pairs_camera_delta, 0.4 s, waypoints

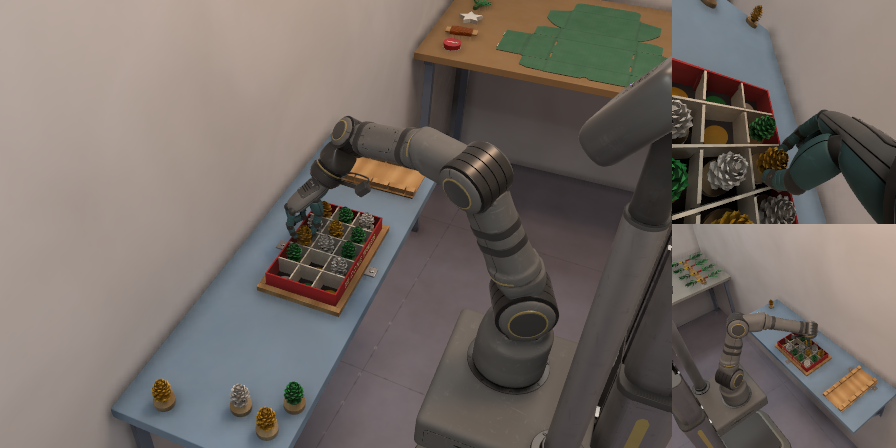R -63 15 1381, 0 76 65, -93 23 -27, 14, tips 13 21 104, 13 56 105, 5 38 52. Base. Camera 966, 0 -76 -65

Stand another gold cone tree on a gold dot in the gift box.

position x=+0 y=+6 z=+5 grip=+1 thumb thumb_x=+0 thumb_y=-1 thumb_z=+0 index index_x=+0 index_y=+1 index_z=+0 middle middle_x=+0 middle_y=+0 middle_z=+0 | base forward=+0 left=+0 turn_left=+0.0
